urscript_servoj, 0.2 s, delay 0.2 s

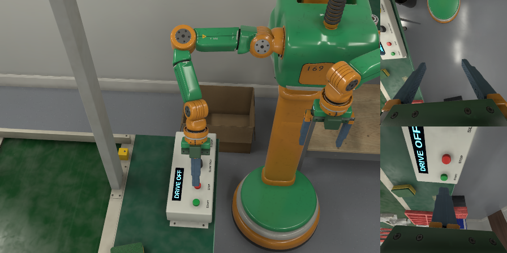R joints 22 95 -50 113 -114 36 -147, 367 -352 150, 48 2 -88, -1 100 2, 0. L joints 132 -9 -114 57 -40 92 -123, 358 -35 370, 0 0 -100, 0 100 0, 80. Torso joints 825. Camera 1028 -288 1266, -61 -7 -79, -8 100 -2
servoj([0.3820, 1.6572, -0.8761, 1.9802, -1.9855, 0.6302, -2.5622]) # right
rq_move(255) # right
servoj([2.2989, -0.1486, -1.9827, 0.9968, -0.7008, 1.5992, -2.1398]) # left
rq_move(0) # left
set_torso([0.825])

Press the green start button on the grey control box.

servoj([0.3798, 1.5796, -0.8681, 1.9210, -2.0183, 0.6522, -2.5765]) # right
servoj([2.2969, -0.1512, -1.9832, 0.9915, -0.7011, 1.6011, -2.1417]) # left
